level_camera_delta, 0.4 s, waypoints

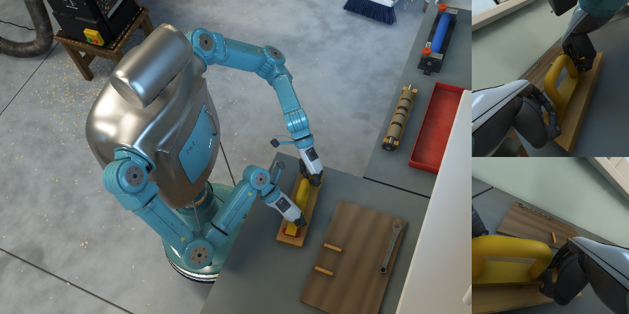R -39 1441 638, 16 98 8, 59 -3 -81, 3, tips 18 33 107, 18 58 108, 7 43 64. L 12 1440 770, -12 98 -13, -59 3 81, 2, tips 18 -33 107, 19 -57 108, 7 -43 64. Base. Camera 1473, -14 84 52, 99 16 0

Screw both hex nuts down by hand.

R502501501499421500506t500496500i500503500m500500501 L500502500501424500506t500504500i499497500 B500500500
